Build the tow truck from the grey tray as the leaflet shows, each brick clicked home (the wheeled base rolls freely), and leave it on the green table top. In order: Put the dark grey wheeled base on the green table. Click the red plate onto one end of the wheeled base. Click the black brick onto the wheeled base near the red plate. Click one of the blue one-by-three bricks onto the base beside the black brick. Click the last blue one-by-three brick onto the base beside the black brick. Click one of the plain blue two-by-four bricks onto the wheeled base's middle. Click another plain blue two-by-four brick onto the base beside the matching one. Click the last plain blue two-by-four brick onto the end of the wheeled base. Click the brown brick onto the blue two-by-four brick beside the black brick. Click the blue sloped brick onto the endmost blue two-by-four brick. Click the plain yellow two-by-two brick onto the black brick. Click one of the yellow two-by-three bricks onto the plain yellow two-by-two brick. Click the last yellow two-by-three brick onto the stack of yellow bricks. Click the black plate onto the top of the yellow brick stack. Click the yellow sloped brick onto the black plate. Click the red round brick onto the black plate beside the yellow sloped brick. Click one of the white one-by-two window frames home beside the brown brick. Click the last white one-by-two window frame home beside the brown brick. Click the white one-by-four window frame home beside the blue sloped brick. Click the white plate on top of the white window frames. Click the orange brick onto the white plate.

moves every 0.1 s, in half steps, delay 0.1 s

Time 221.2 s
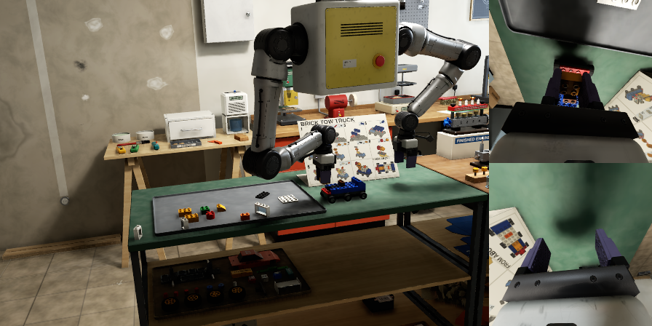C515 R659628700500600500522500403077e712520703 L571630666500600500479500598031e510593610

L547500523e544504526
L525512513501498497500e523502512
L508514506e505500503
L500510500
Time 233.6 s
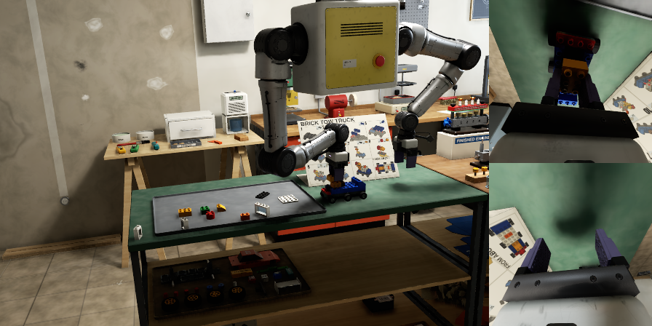C515 R659628700500600500522500403077e712520703 L583631671500600500477500597031e523594617

L500504500
L497506499
L497508499
L497512497
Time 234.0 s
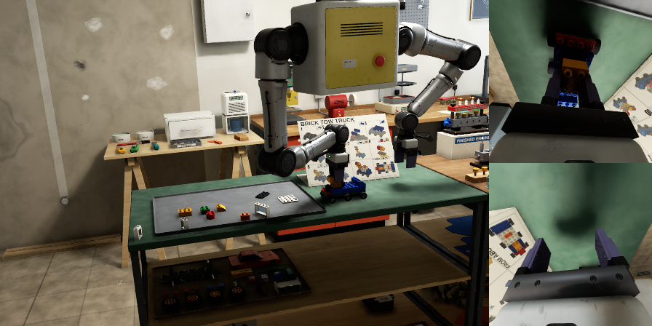C515 R659628700500600500522500403077e712520703 L583632671500600500477500597031e523594616

L497518497
L497522497498500501500
L494524496
L494524496
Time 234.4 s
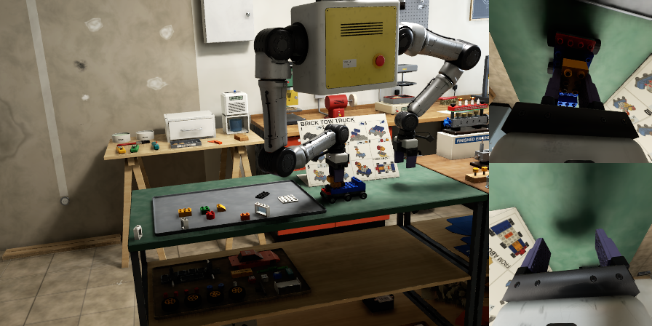C515 R659629700500600500522500403077e712520703 L583632671500600500477500597031e523594616

hold
L497520497
L497514499
L497510499
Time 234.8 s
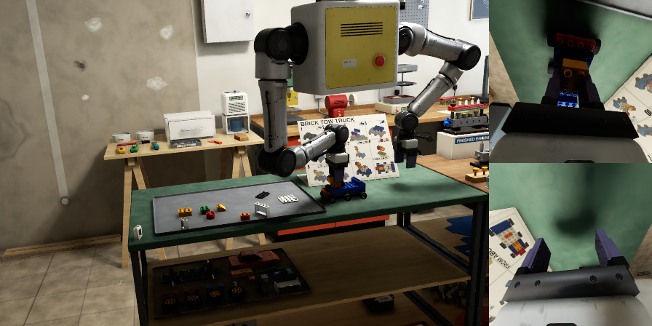C515 R659629700500600500522500403077e712520703 L583632671500600500477500597031e523594616

L500508500500500500500
L500508500
hold
hold
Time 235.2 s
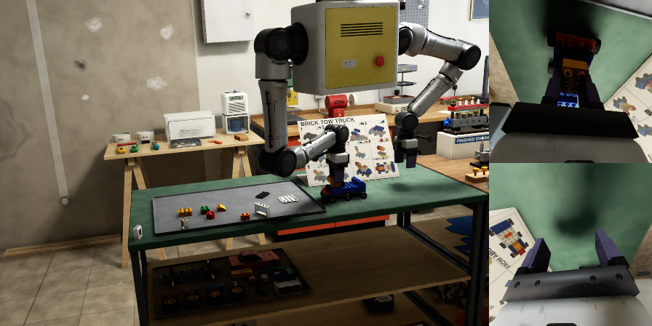C515 R659629700500600500522500403077e712520703 L583632671500600500477500597031e523594616

L500502500
L500498500
L500496500
L497498499e494500506
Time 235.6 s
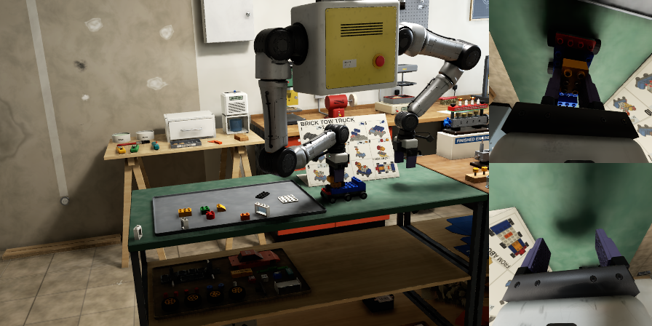C515 R659629700500600500522500403077e712520703 L583632671500600500477500597031e523594616

L497502499
L498506501
L500508500
L499510498501500502500
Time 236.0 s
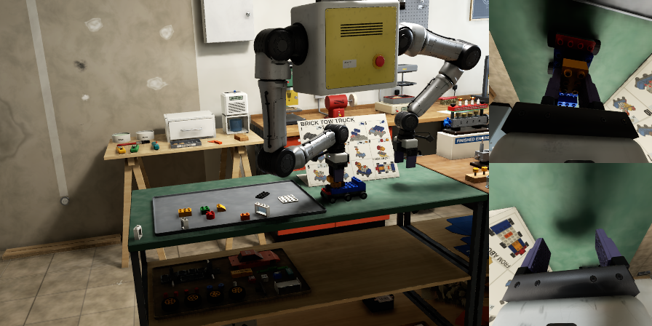C515 R659628700500600500522500403077e712520703 L583632671500600500477500597031e522594617

L497514497
L497516497
L497516497498500501500
L496518495
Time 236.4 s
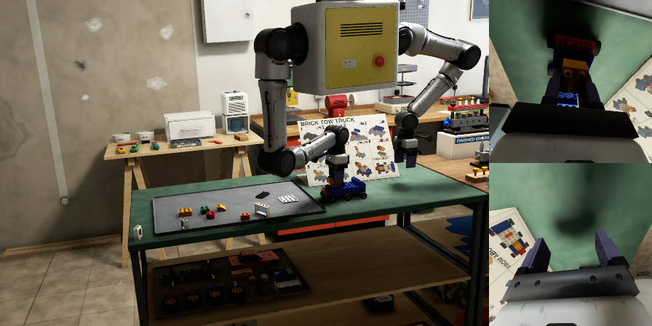C515 R659628700500600500522500403077e712520703 L583633671500600500477500597031e522594616

L494520496
L494518496
L497514497
L499508498
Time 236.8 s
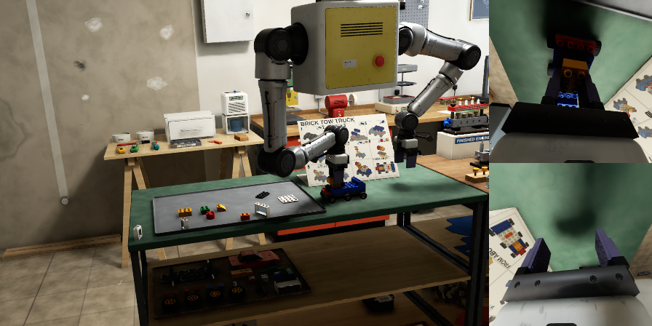C515 R659629700500600500522500403077e712520703 L583633671500600500477500597031e522594616

L500504500500500500500
L502502499
hold
hold
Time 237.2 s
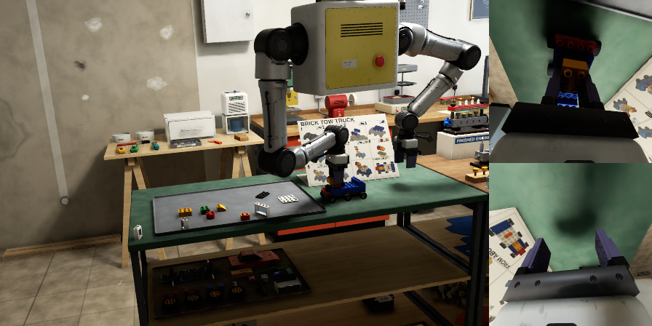C515 R659629700500600500522500403077e712520703 L583633671500600500477500597031e523594616

L500500500
hold
hold
hold
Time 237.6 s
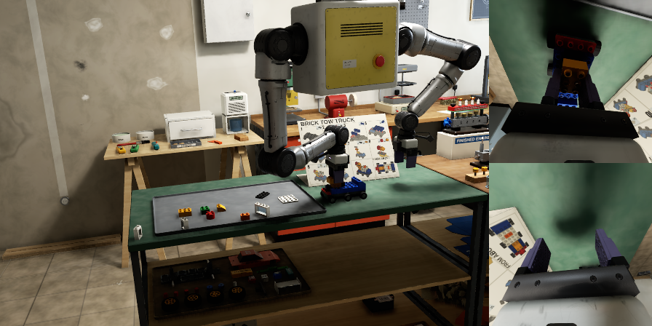C515 R659628700500600500522500403077e712520703 L583633671500600500477500597031e523594616

L500500500500500500510
L500500500500500500505
hold
hold
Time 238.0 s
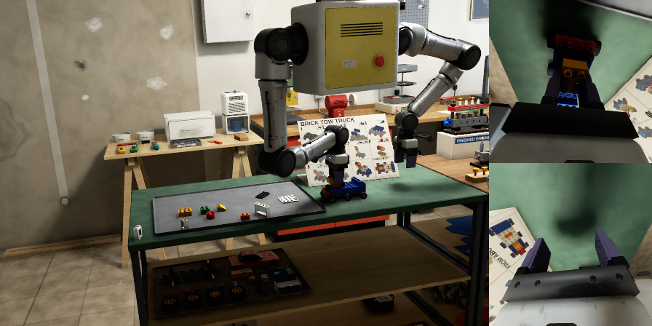C515 R659628700500600500522500403077e712520703 L583633671500600500477500597036e523594616

L500498500
L500486500
L498472501
L485458499e488500502
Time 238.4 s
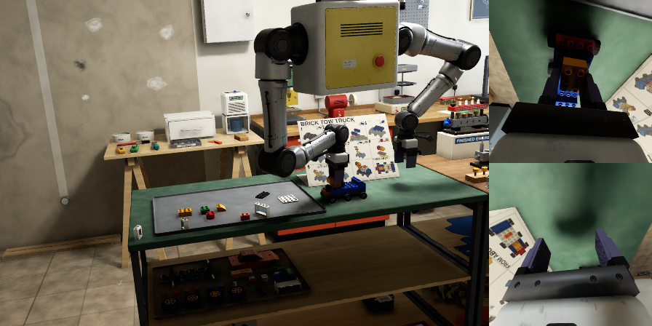C515 R659628700500600500522500403077e712520703 L583631671500600500477500597036e523594616

L467456494e472498498
L433472488e446498484
L408494483500500500507e423494470
L395506481e412488461
